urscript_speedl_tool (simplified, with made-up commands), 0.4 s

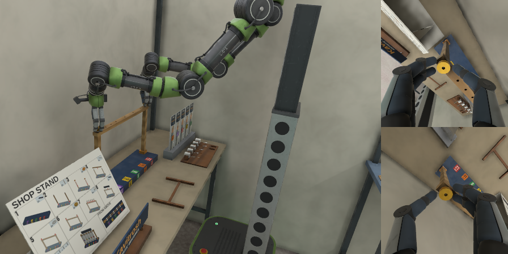R -199 458 1508, 3 100 -3, 49 -4 -87, 30, tips 0 -24 145, 12 24 147, -12 23 147. L -338 456 1104, 2 100 -4, -47 4 88, 31, tips 0 24 145, 12 -23 146, -12 -24 146. Base. Camera 794, 4 36 93, 99 -10 0

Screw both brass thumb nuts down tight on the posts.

right: speedl(in_tool([-0.006, 0.004, 0.003, 0.01, 0.06, -1.86]), a=5)
right: rq_move(190)
right: set_thumb([0.000, 0.000, 0.000])
right: set_index([0.000, 0.000, 0.000])
right: set_middle([0.000, 0.000, 0.000])
left: speedl(in_tool([0.004, -0.005, 0.004, 0.00, -0.07, -1.89]), a=5)
left: rq_move(189)
left: set_thumb([0.000, 0.000, 0.000])
left: set_index([0.000, 0.000, 0.000])
left: set_middle([0.000, 0.000, 0.000])
set_base([0.000, 0.000, 0.000])
